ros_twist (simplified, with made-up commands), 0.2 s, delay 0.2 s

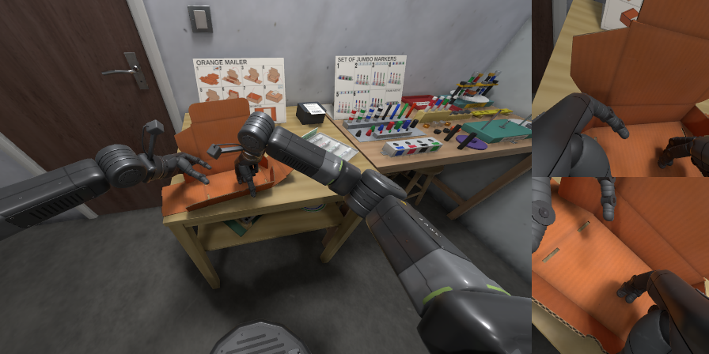R 542 -52 832, -30 -7 -95, 92 25 -31, 81, tips 15 -1 125, 23 95 126, 6 95 125, -10 40 66, -21 39 60. L 591 67 875, 0 -80 -60, -95 -19 26, 96, tips 15 36 106, 21 -65 126, 2 -123 121, -15 -130 110, -37 -121 88. Base. Head -12 36. Camera 155 -17 1268, 68 -17 -71, -21 -98 3

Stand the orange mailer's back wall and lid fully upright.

right_twist: {linear: {x: 0.002, y: 0.001, z: -0.001}, angular: {x: 0.00, y: 0.00, z: 0.00}}
right_gripper: {position: 0.081}
right_thumb: {thumb_x: 0.000, thumb_y: 0.000, thumb_z: 0.000}
right_index: {index_x: 0.000, index_y: 0.000, index_z: 0.000}
right_middle: {middle_x: 0.000, middle_y: 0.000, middle_z: 0.000}
right_ring: {ring_x: 0.000, ring_y: 0.000, ring_z: 0.000}
right_little: {little_x: 0.000, little_y: 0.000, little_z: 0.000}
left_twist: {linear: {x: -0.003, y: -0.002, z: 0.000}, angular: {x: 0.06, y: -0.03, z: -0.01}}
left_gripper: {position: 0.096}
left_thumb: {thumb_x: 0.000, thumb_y: 0.000, thumb_z: 0.000}
left_index: {index_x: 0.000, index_y: 0.000, index_z: 0.000}
left_middle: {middle_x: 0.025, middle_y: 0.017, middle_z: 0.014}
left_ring: {ring_x: 0.000, ring_y: 0.000, ring_z: 0.000}
left_little: {little_x: 0.004, little_y: 0.005, little_z: 0.007}
cmd_vel: {linear: {x: 0.000, y: 0.000}, angular: {z: 0.00}}
head: {pan: 0.00, tilt: 0.00}
